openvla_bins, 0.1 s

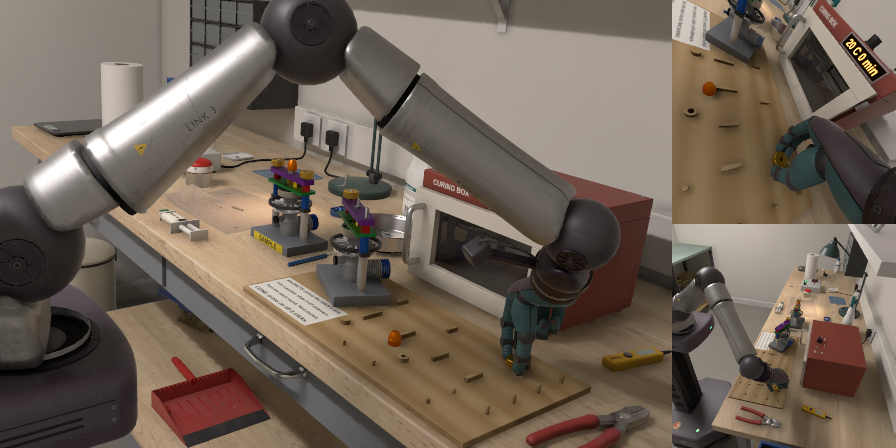R 234 171 920, -7 95 31, 6 -30 95, 20, tips 15 29 125, 24 64 125, 6 64 126, -10 40 66, -21 39 59. Base. Camera 456, 7 -95 -31

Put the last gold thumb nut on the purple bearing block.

128 128 128 128 128 128 11 128 132 127 127 127 128 128 126 127 128 128 127 128 128 128 128 128 128
